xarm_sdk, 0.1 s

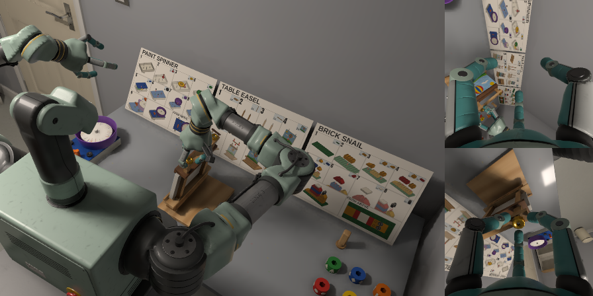R 458 10 300, 2 21 -98, -45 88 18, 34, tips 0 -25 147, 22 12 147, -21 12 147. L 507 360 502, 81 -14 -58, 56 51 66, 82, tips 0 49 147, 42 -24 147, -42 -24 147. Camera -224 -400 1129, 65 29 -70, 46 -88 7
right.set_servo_cartesian([457.7, 10.2, 299.9, 169.4, 6.4, -154.2])
right.set_gripper_position(202)
right.move_thumb(0.0, -25.1, 146.7)
right.move_index(21.7, 12.3, 146.8)
right.move_middle(-21.5, 12.1, 146.7)
left.set_servo_cartesian([507.0, 360.1, 502.0, 131.2, 29.3, 103.4])
left.set_gripper_position(490)
left.move_thumb(0.0, 49.3, 146.8)
left.move_index(42.1, -24.5, 146.7)
left.move_middle(-42.4, -24.2, 146.6)

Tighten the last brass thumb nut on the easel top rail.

right.set_servo_cartesian([457.6, 9.7, 300.7, 174.7, 11.3, -119.4])
right.set_gripper_position(206)
right.move_thumb(0.0, -25.2, 146.7)
right.move_index(22.2, 12.1, 146.8)
right.move_middle(-21.6, 12.2, 146.7)
left.set_servo_cartesian([506.9, 360.4, 501.9, 131.2, 29.3, 103.4])
left.set_gripper_position(489)
left.move_thumb(0.0, 49.8, 147.0)
left.move_index(42.1, -24.4, 146.9)
left.move_middle(-42.1, -24.2, 146.7)
